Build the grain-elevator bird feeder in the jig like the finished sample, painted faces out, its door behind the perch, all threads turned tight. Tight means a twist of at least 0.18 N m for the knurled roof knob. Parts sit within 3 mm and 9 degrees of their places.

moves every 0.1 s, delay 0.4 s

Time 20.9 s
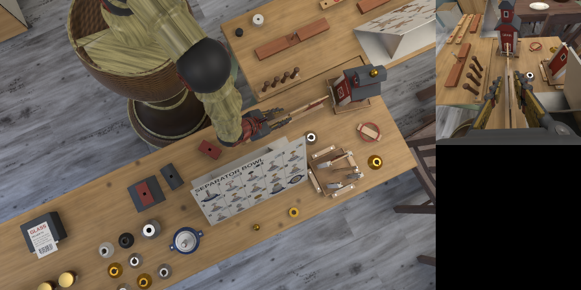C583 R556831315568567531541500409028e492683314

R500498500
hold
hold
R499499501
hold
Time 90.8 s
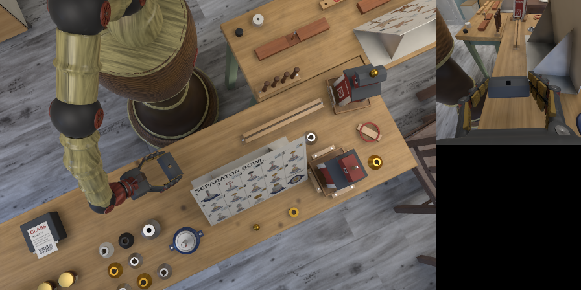C583 R456840274566563541553500415095e421708295

R551458516501501499500
R555463512501501499500
R557467509501502498500
R559471506501502498500
R560474504501502498500
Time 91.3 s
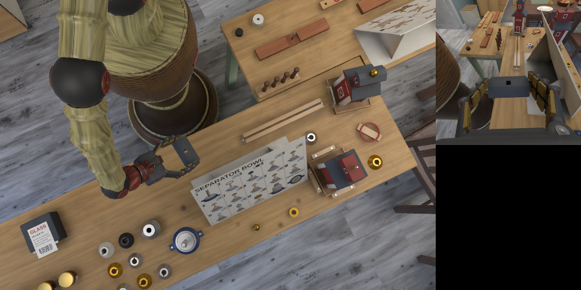C583 R474816284566563541552501414095e432683307

R562477501500502499500
R563479499500502499500
R564481498500503499500
R564484497
R564486495500503498500
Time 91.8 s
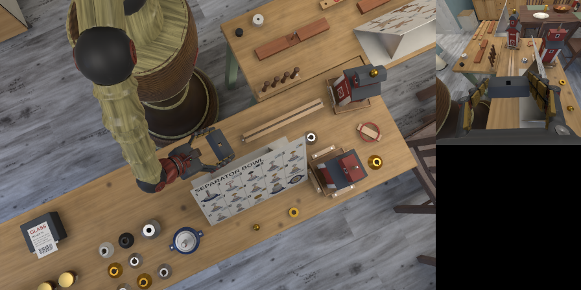C583 R507801287567562539550501413095e451669315

R564487493
R564489492500503499500
R565491491
R565493491499503499500
R565494490
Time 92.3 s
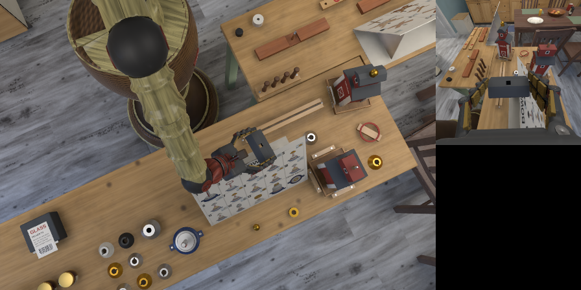C583 R536795284569562538547501412095e463668317

R565495489499503499500
R564497488
R564500487499503499500
R564503486
R564506486500503499500
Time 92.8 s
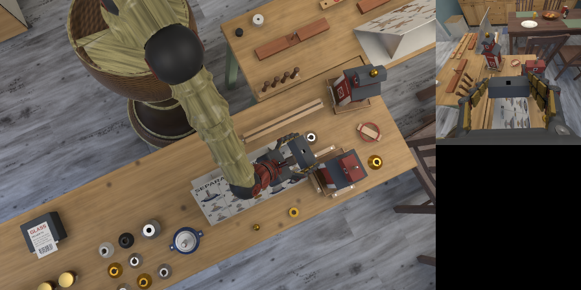C583 R572792278570562536545502411095e482673314

R561509486
R549513489
R533514492499502498500
R516512497
R505508500
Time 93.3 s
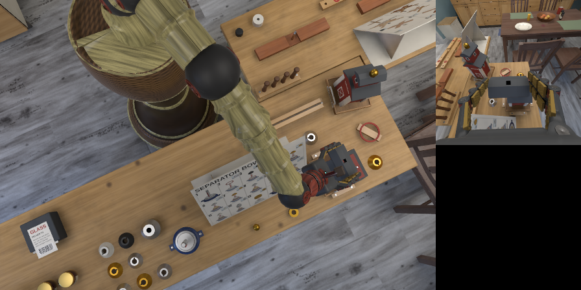C583 R600795271570562535543502410095e496683310

R500503502
hold
R500499501
hold
hold
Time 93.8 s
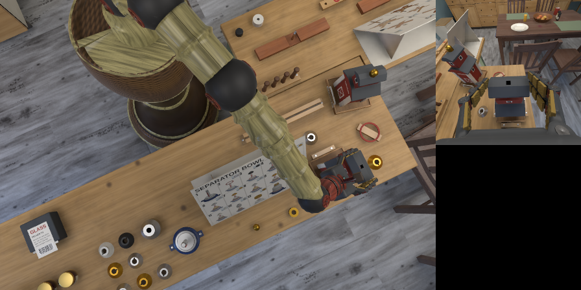C583 R613802268572562533541501409095e504695307

Re500511503
Re500511503
hold
R499498502
R499500502
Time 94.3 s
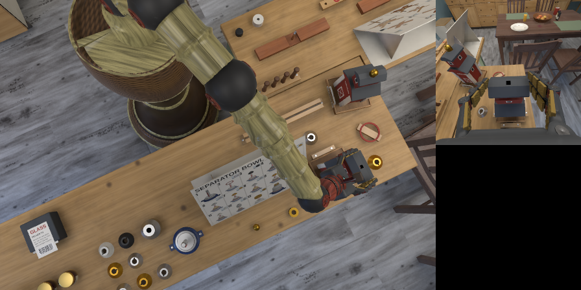C583 R613802268572562533541501409095e505696307

R498502503499500500500
R498504503
R498504502
R499504501
R499504501
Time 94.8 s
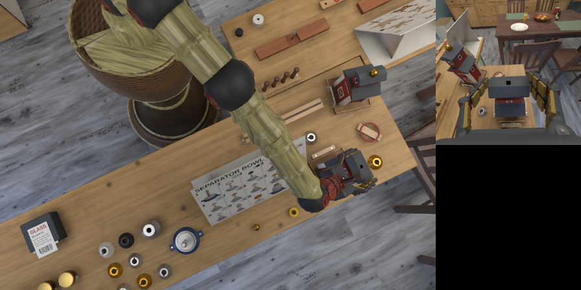C583 R613802268572562533541501409095e504697308

R499504502
R499504502
R499503502
R499504502
R499504501
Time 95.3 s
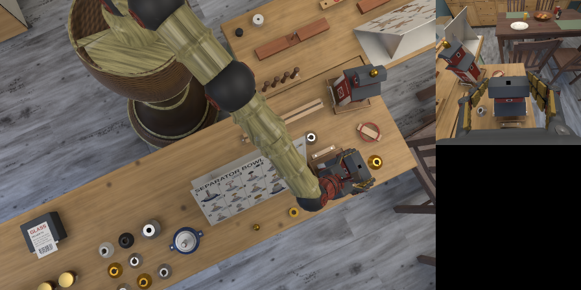C583 R612806268572562532541500409095e505699307

R499504501
R499502501
hold
hold
hold
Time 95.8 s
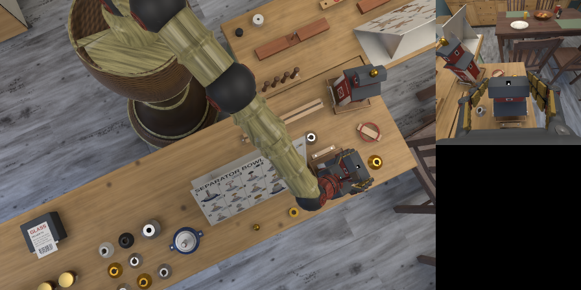C583 R613809268572562532541500409095e505701307

hold
hold
R499497503
hold
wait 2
R499504503
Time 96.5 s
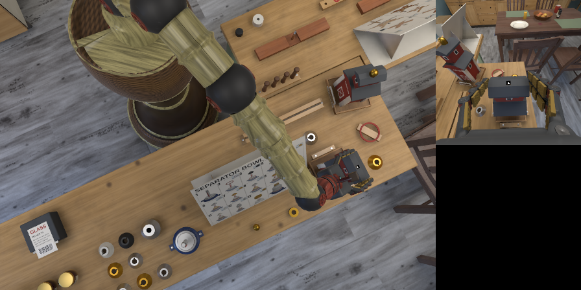C583 R613810268572562532541500409095e505702307

R499510502500500500519
R499511502
R499505502
hold
hold
hold
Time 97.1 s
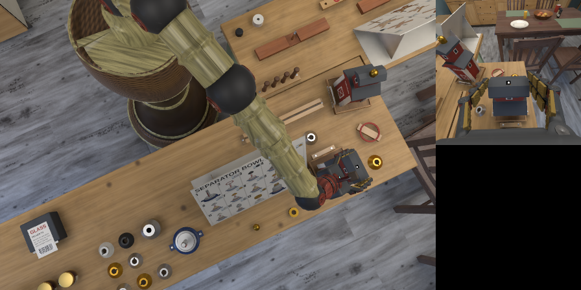C583 R612812268571562532541500409095e506704307

hold
hold
hold
hold
hold
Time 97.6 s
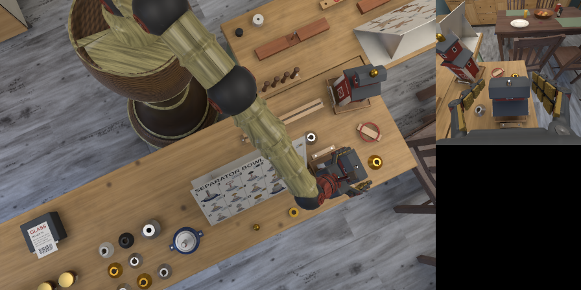C583 R613813269572562532541500409114e506704307

R499484502
R498471501500499500500
R493465497499494502500e499488497
R484474493497488505500
R473488485495481507500
R465498478494476509500
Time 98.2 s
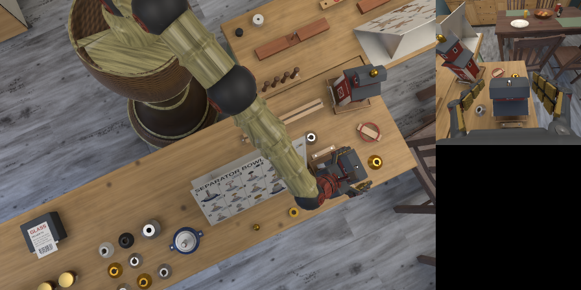C583 R613810268572562532541500409114e505703307

R460508474492473510500
R460511475491472510460
R461513477490472509460
R462513479489472508460
R464514480488472507500
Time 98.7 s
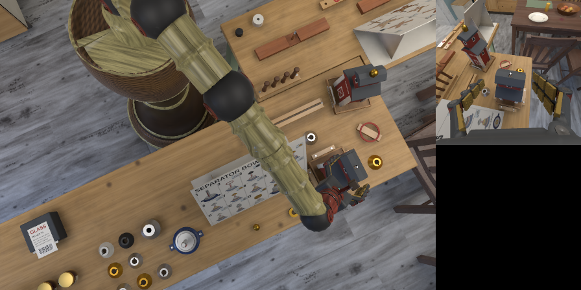C583 R600803260551573546568499427114e504702299

R465515480488472506460
R466517480488472504460
R467517480487472503460
R468517480487472502460
R468517481487472501466
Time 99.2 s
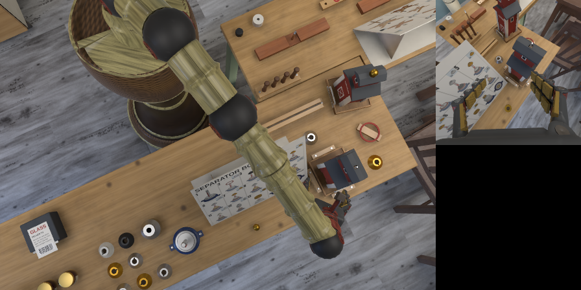C583 R584810250520585549592500462103e506712294

R468519481488472499500
R469519481488472498500
R469519480488472497500
R470520480488471497500
R470522480489471496500
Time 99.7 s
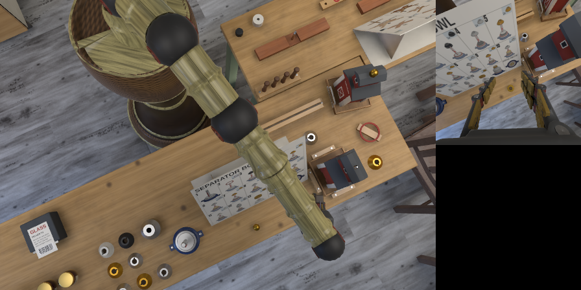C583 R567821238496594533599499513054e507717293

R471523479490471495500
R470525479492471494500
R470527479493471494500
R471531480494471495500
R472534480495471495500
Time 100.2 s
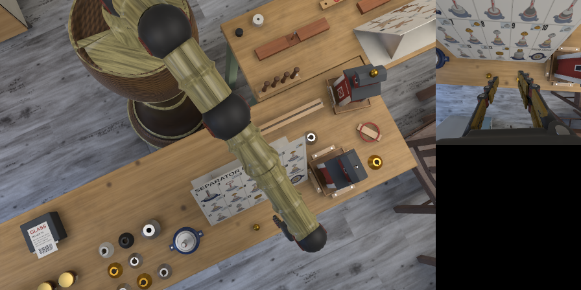C583 R554831229492599514584500554047e503713294

R476538482497472496500
R480538486498475496500
R488532492498482497500
R494522497498489498500
R499510501
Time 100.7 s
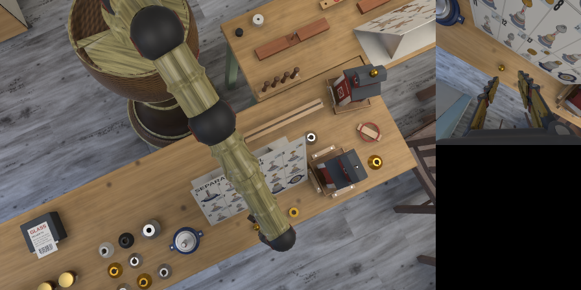C583 R540846218498600502547500588047e495716292

hold
hold
hold
hold
hold
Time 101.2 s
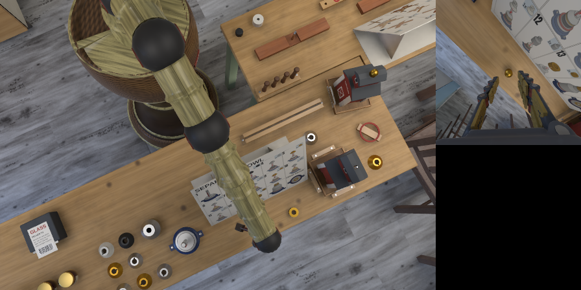C583 R536859215501600500526500597047e492727289

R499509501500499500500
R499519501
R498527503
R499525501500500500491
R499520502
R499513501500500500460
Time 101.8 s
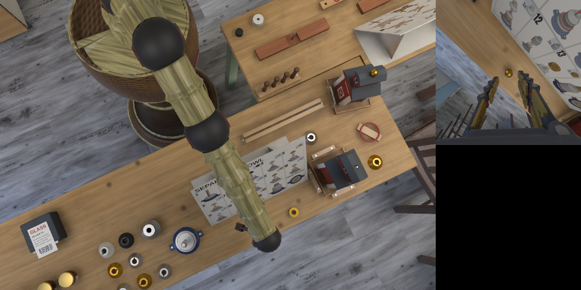C583 R536860214501600499526500597047e492728289

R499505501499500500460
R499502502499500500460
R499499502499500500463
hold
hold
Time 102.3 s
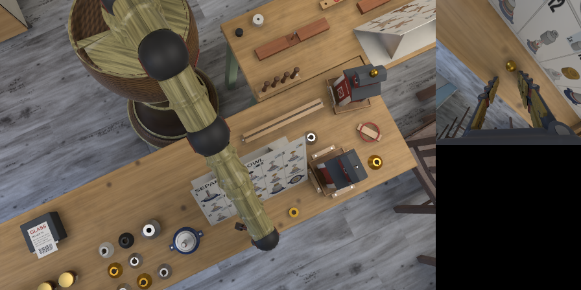C583 R536873214500600501525499597040e492740288

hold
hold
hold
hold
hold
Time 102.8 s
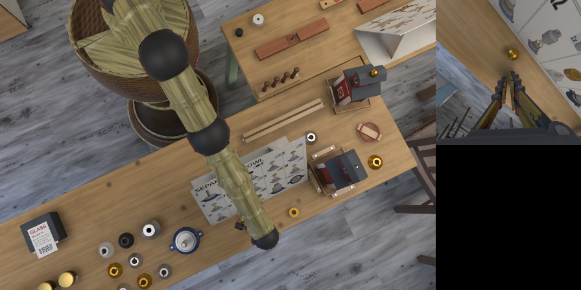C583 R536873215500600500525500597001e492741288

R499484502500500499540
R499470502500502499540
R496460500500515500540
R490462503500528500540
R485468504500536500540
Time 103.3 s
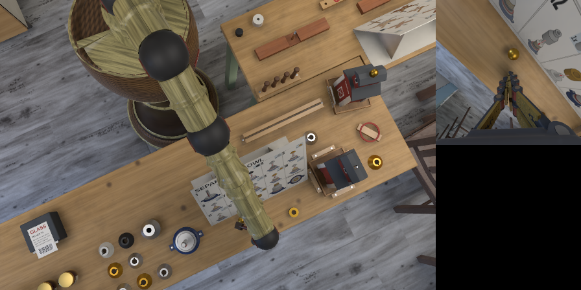C583 R536873215500600500525500597000e492741288

R481474506501539500539e491482504
R477483510501540500500
R476490513501539500500
R478501516500535500500
R482508515500530501500
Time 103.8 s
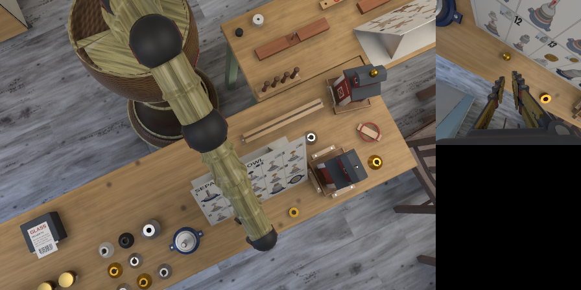C583 R531856216500600499565500576026e489721289

R489510510500520501500
R495509505501511500500
R498505502
R499501502500501500500
hold
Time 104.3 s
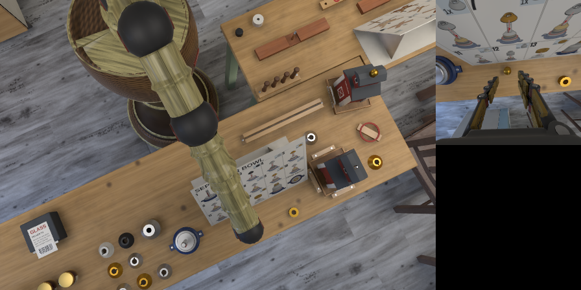C583 R522857222500600499595500530048e485716291

hold
hold
R499508500
R499519499
R498528500
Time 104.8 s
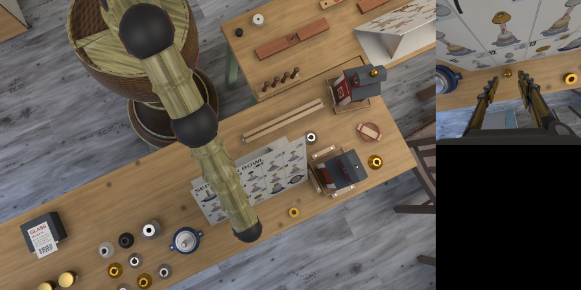C583 R521859222500600500596500526048e485717291

R499526500500500500491
R499520501
R499513502499500499460
R499506502499500499460
R499501502499500500460
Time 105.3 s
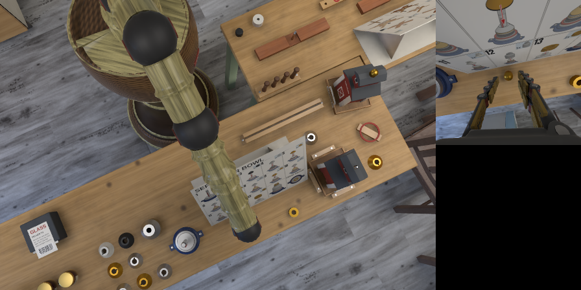C583 R521867221500600500596500526048e485724290

R500498500500500500460
R500498501500500500464
hold
hold
hold
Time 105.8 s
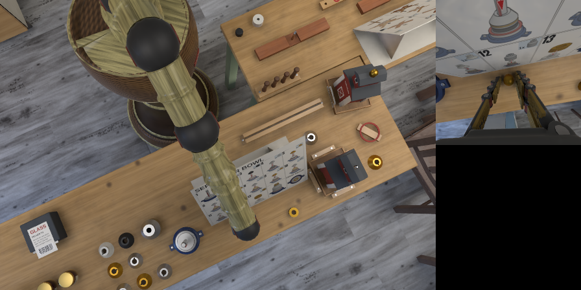C583 R521873221500600500596500526027e486730289

hold
R500486502500498500500
R502473503500495500500
R513457506499487499500
R522451513500479500500
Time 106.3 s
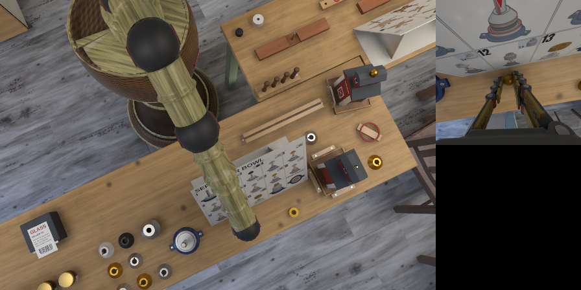C583 R521873221500600500596500526024e486730289

R532450516500474500500
R537453519501471501500e518478515
R540456520501469500500
R541458521501468500500
R542459522501467500500
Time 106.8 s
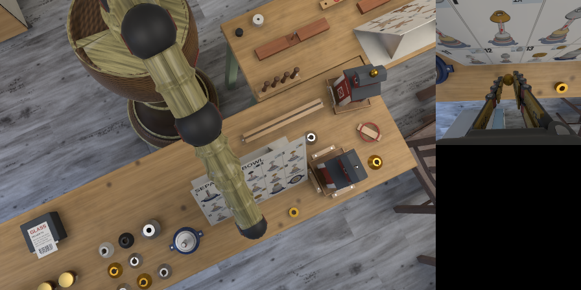C583 R529855225501600499587500550024e489714293

R542460523500466500500
R543461524500465500500
R544461524500465500500
R544463524501465500500
R544465524501465500500
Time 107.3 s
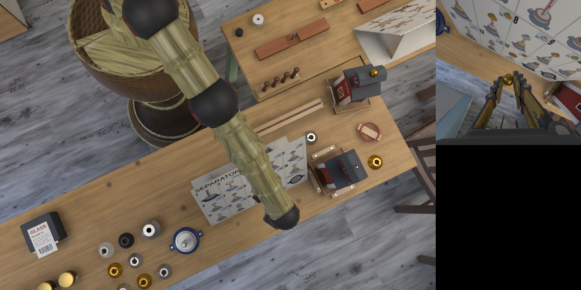C583 R548837234500600500552500585024e496704300

R544466525501466499500
R544466526500466499500
R545466526500467499500
R545467526500468500500
R546470527500469500500
